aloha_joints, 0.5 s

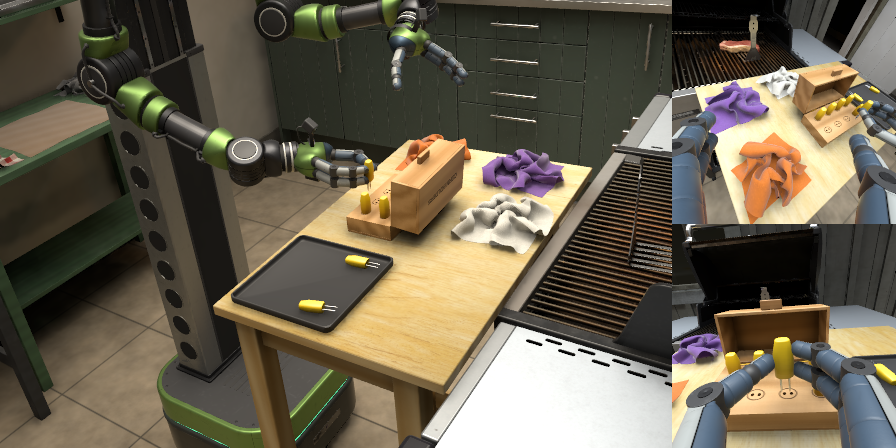R joints -4 -16 85 109 -41 -26, 545 -127 95, 100 3 -7, 3 -100 2, 15, tips 0 -17 145, 12 15 146, -12 15 146. L joints 16 -2 101 73 -100 32, 547 141 177, 67 -55 -50, -58 -81 12, 126, tips 0 75 145, 12 -74 147, -12 -74 147. Torso joints 842. Base. Camera 1203 -1117 687, -52 69 -51, 83 54 -11
[0.274, -0.027, 1.761, 1.277, -1.742, 0.565, 1.00, 0.000, 0.075, 0.145, 0.012, -0.074, 0.147, -0.012, -0.074, 0.147, -0.066, -0.271, 1.486, 1.905, -0.709, -0.447, 0.12, 0.000, -0.017, 0.145, 0.012, 0.015, 0.146, -0.012, 0.015, 0.146, 0.842, 0.000, 0.000, 0.000]

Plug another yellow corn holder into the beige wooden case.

[0.275, -0.029, 1.763, 1.278, -1.743, 0.565, 1.00, 0.000, 0.075, 0.145, 0.012, -0.074, 0.147, -0.012, -0.074, 0.147, -0.090, -0.198, 1.314, 2.117, -0.730, -0.718, 0.00, 0.000, -0.007, 0.141, 0.012, 0.008, 0.144, -0.012, 0.008, 0.144, 0.842, 0.000, 0.000, 0.000]
